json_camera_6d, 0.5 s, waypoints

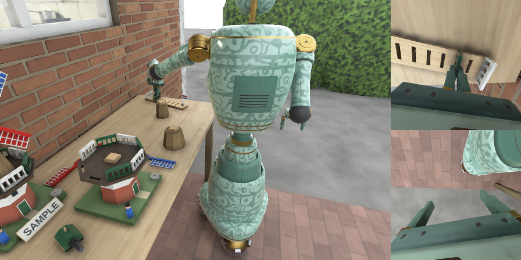R 581 -13 1328, 0 86 50, -100 -2 3, 110. L -283 -263 1626, 1 85 52, -85 -27 46, 7. Base. Camera 1402, -1 -86 -51
{"right": {"position": [0.581, -0.013, 1.328], "rotation": [-0.038, 0.504, -0.863, -0.999, -0.017, 0.034], "gripper": 0.110}, "left": {"position": [-0.283, -0.263, 1.626], "rotation": [-0.533, 0.446, -0.719, -0.846, -0.274, 0.458], "gripper": 0.007}, "base": [0.000, 0.000, 0.000]}

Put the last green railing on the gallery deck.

{"right": {"position": [0.581, -0.013, 1.328], "rotation": [-0.038, 0.504, -0.863, -0.999, -0.017, 0.034], "gripper": 0.110}, "left": {"position": [-0.314, -0.420, 1.521], "rotation": [-0.533, 0.446, -0.719, -0.846, -0.275, 0.457], "gripper": 0.000}, "base": [0.000, 0.000, 0.000]}
